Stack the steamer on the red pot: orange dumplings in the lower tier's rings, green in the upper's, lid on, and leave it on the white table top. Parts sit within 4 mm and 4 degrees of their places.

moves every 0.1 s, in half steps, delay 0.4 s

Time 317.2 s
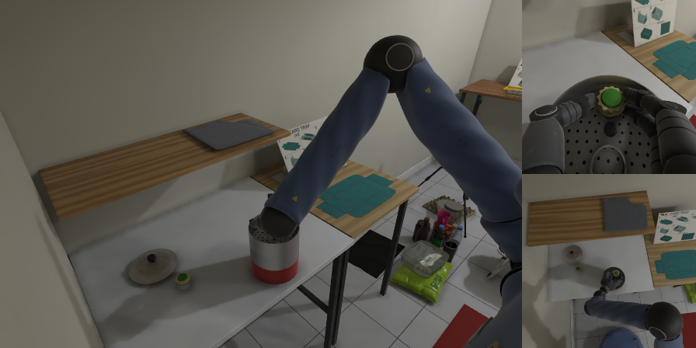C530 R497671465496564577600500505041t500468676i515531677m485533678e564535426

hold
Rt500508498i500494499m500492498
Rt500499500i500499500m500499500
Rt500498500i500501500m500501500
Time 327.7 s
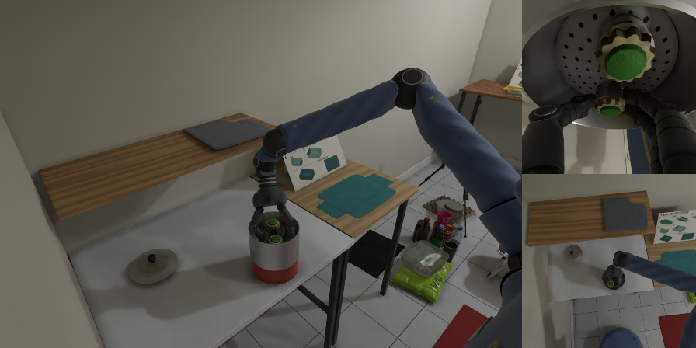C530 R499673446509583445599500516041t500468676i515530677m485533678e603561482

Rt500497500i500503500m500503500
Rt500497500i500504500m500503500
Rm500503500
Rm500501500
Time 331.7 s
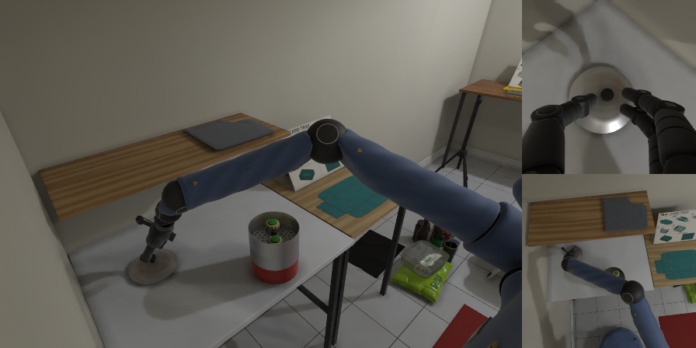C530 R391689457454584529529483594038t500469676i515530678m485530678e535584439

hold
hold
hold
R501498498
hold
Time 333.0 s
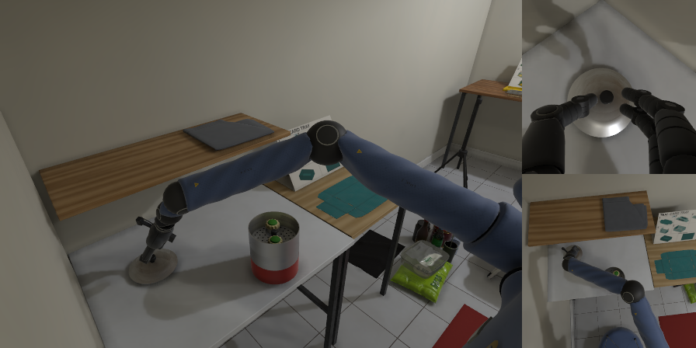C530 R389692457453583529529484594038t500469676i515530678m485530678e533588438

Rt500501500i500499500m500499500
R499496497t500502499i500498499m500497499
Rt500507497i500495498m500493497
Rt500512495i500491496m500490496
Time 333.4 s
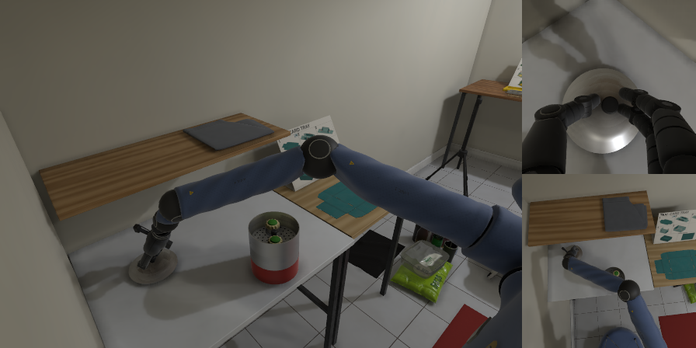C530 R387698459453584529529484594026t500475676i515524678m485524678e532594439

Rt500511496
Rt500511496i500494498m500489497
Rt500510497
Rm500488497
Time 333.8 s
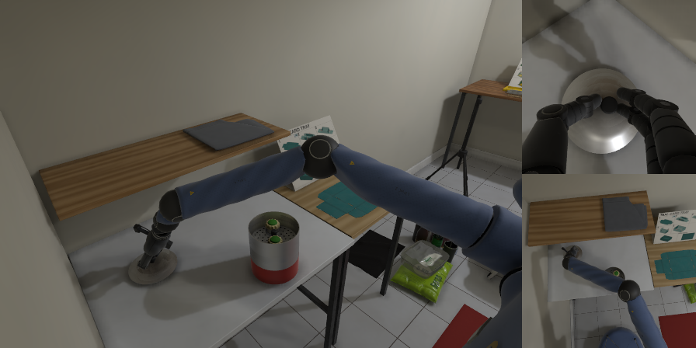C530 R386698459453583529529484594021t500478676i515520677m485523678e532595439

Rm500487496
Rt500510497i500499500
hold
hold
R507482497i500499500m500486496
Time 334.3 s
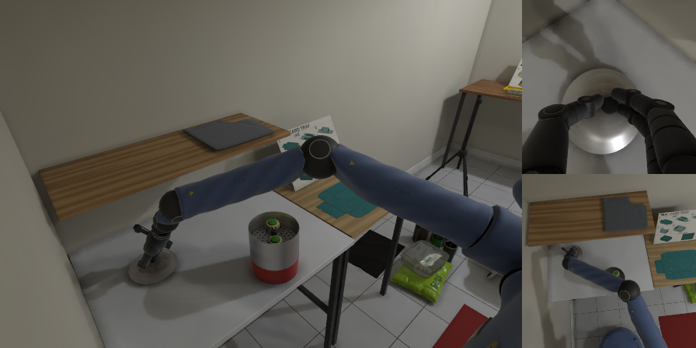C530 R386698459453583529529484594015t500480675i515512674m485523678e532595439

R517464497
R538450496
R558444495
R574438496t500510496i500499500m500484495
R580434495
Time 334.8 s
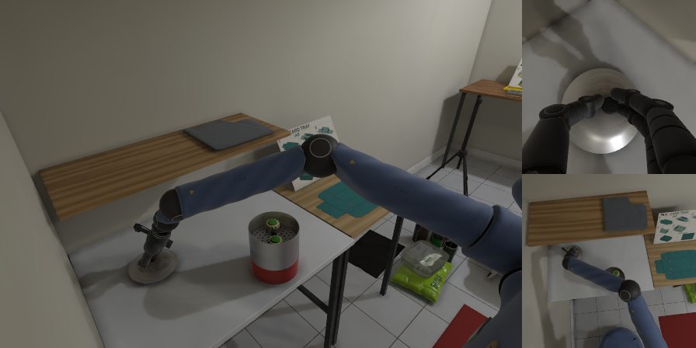C530 R388695459453583529529484594015t500480676i515511674m485524678e534592440

R583434495
R581434493
R581434493
R583432495
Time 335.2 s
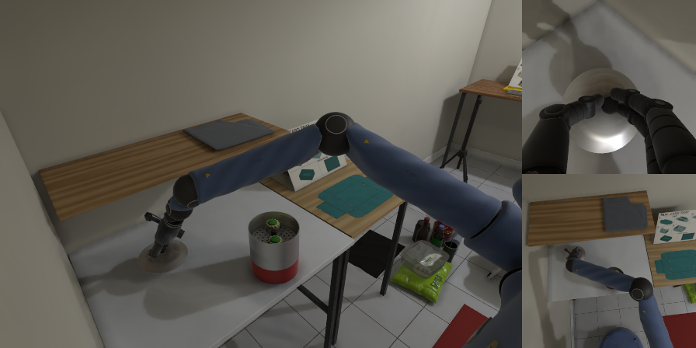C530 R403682458452583529529484594014t500480676i515510674m485523678e546577450

R583432495
R583434495499502497500
R583436495
R584438496
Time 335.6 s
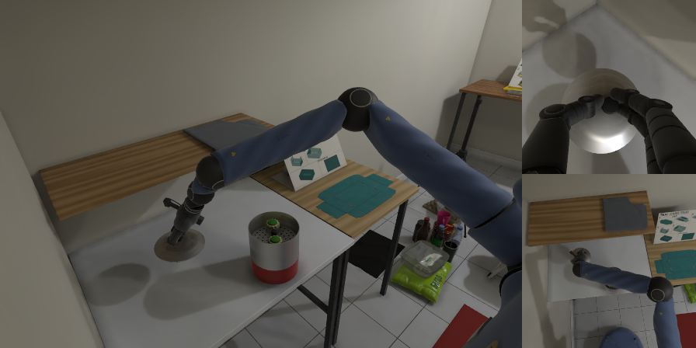C530 R420668457452583529529484594014t500480676i515510674m485523678e562564457

R589440496
R592446496
R593456497
R598466497
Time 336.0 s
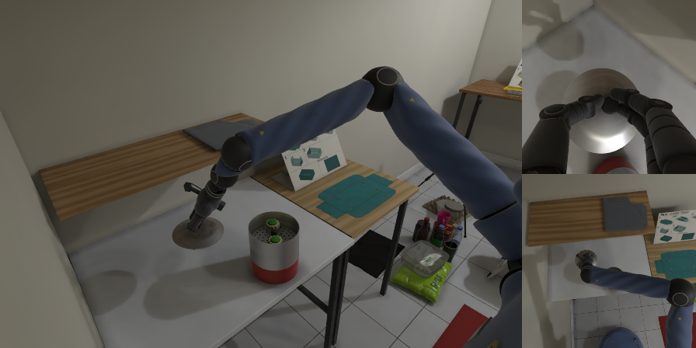C530 R438655456452583529529484594014t500480676i515510674m485523678e578553462

R603476496e584478525
R603484496e584484525
R604494494e585492527
R603502496e582500528
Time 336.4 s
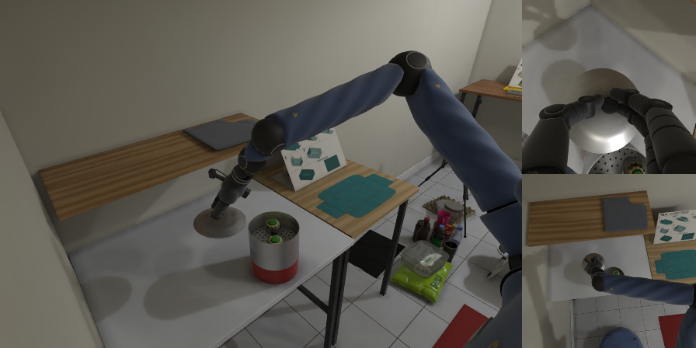C530 R459646456452583529529484594014t500480676i515510674m485523678e597546468

R600508497e581504527
R590512497e574508525
R572514497e556512520
R547510498e538510515
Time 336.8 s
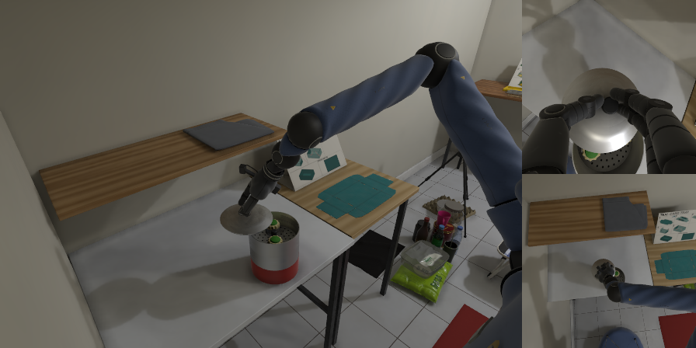C530 R481644455452583529529484594014t500480676i515510674m485523678e616543473

R523506498
hold
hold
R501498496498500499500
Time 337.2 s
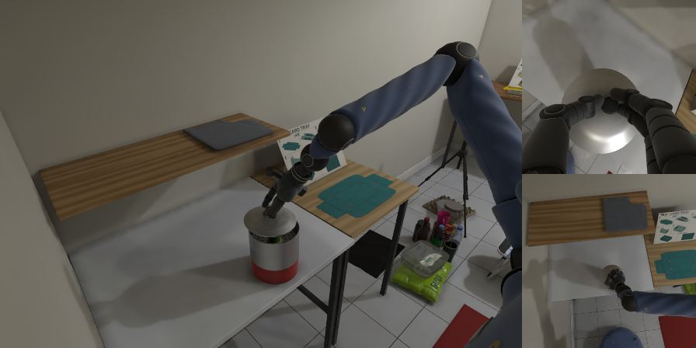C530 R497647455452583529529484594014t500480676i515510674m485523678e629544477

hold
hold
hold
R499496497
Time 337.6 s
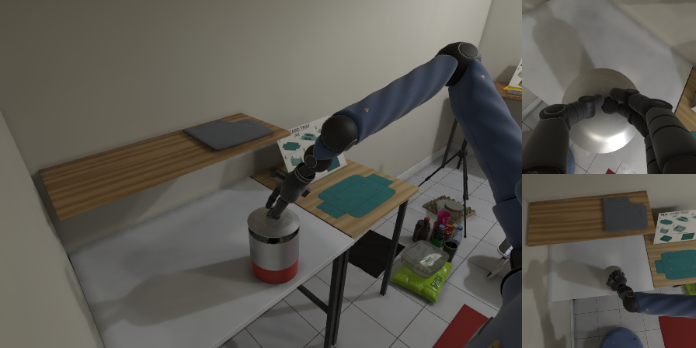C530 R498648455453583529529484594014t500480676i515510674m485523678e630544477

hold
hold
R501496496
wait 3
R498512496504500498500
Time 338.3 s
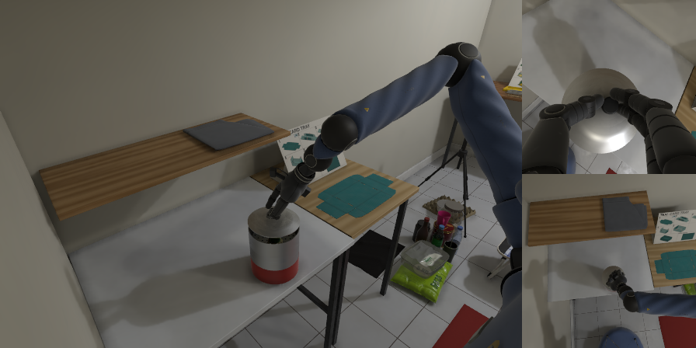C530 R498648455453584528529484594014t500480676i515510674m485523678e630544477

R497526493508500496500
R497528493
R499520494504500498500
R502510497
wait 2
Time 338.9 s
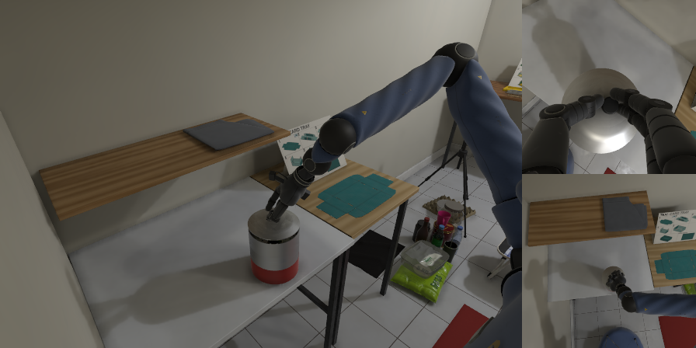C530 R497652455454584531529481594014t500480676i515510674m485523678e625545477

hold
Rt500505498m500492497
Rt500499500m500499500
Rt500498500i500502500m500501500
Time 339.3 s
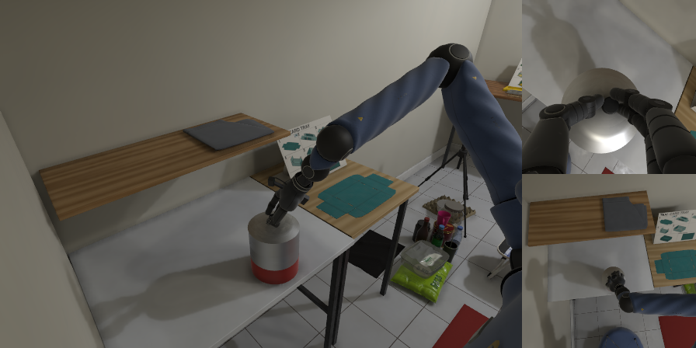C530 R498654455455584532528480594014t500480675i515510674m485524678e624545476

Rt500497500i500503500m500502500
R499500497t500497500i500505500m500504500
Rt500493501i500512502m500507500
Rt500493501i500513503m500505500
Ri500512503m500501500
Rt500497500i500508502
hold
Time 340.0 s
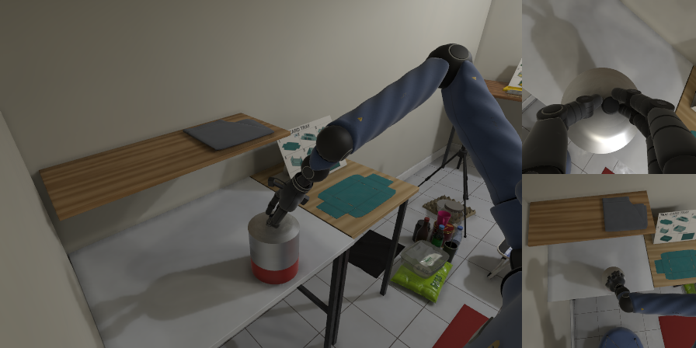C530 R497654455455584532528480594024t500476676i515515675m485528679e623545477

R501486498t500499500
R501466498e516488494
R508456491t500491500i500509500m500508499
R519458482t500483500i500518500m500516499
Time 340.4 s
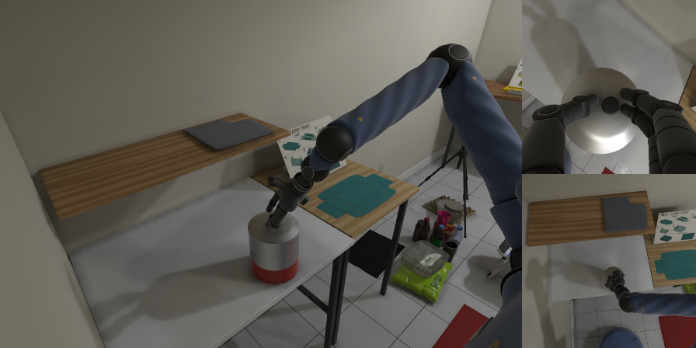C530 R497654455455584532528480594036t500470676i515527678m485530679e623545477

R539462470t500479500i500521500m500520499
R562460457m500515500
R572454449500502500500e559472484
R571448446e563466477
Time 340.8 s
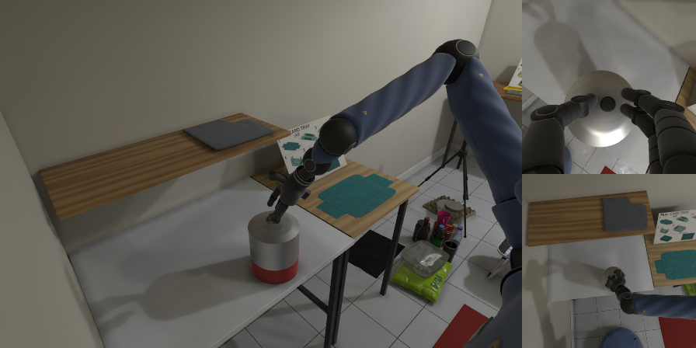C530 R500647453455583532528480594050t500462677i515535678m485536678e628541474

R558450452e555472479
R542460465e542482487
R522474481
R508488491
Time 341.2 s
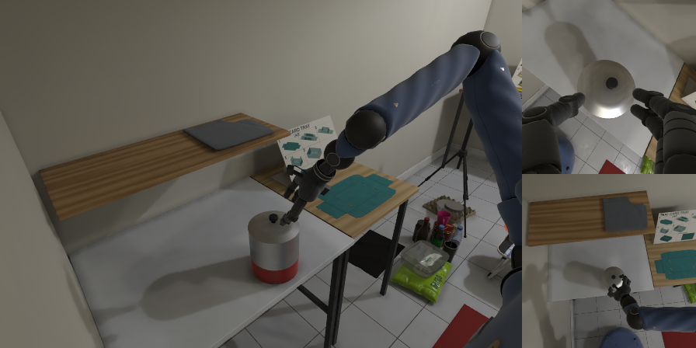C530 R514638444454583532529480594079t500448676i515550678m485550678e640535470

hold
hold
hold
hold
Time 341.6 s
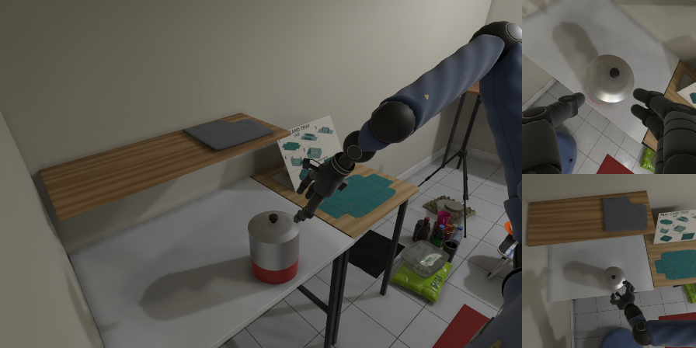C530 R520632439455583532529480594080t500448676i515550678m485550678e645532467

hold
hold
hold
hold
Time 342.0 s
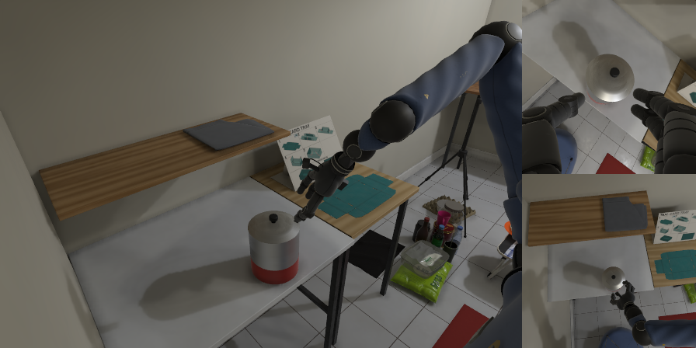C530 R520632439455584532529480594080t500448676i515550678m485550678e645531467

hold
hold
hold
hold
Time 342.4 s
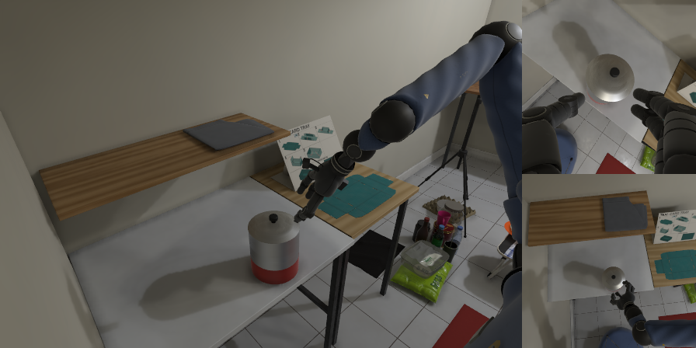C530 R520632439455584532529480594080t500448676i515550678m485550678e645531467

done
